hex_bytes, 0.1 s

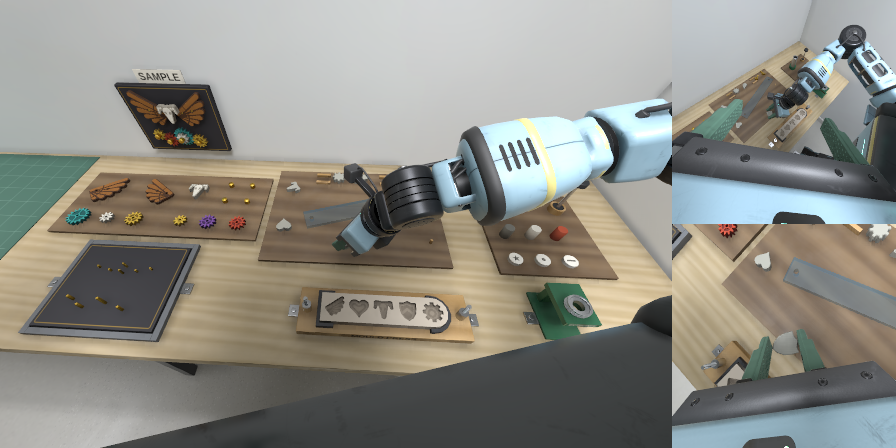R 19 440 322, -40 86 32, 61 -1 79, 36. L -117 5 206, 66 64 41, 53 0 -85, 110. Base. Head -11 51. Camera 533, 0 78 63, 100 0 0

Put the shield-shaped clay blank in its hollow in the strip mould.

7067AD77587680872AB33800800800800800800000800800800800800
